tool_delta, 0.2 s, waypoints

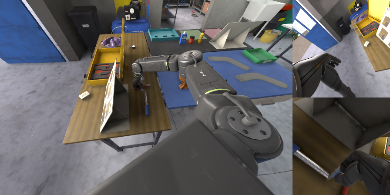R -36 562 491, 51 86 3, -86 51 -4, 10, tips 13 24 104, 13 54 105, 6 38 53, -9 36 47, -18 35 43. L -521 192 -12, 0 100 0, 52 0 -85, 81, tips 13 10 103, 18 -89 104, 3 -89 105, -11 -90 102, -24 -88 86. Base. Head -31 54. Camera 1414, 0 81 59, 100 0 0

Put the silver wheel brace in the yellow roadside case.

R500494505499500500490t502513496i501488496m500500500r500500500l501500501 L500500500500500500500 B500500500
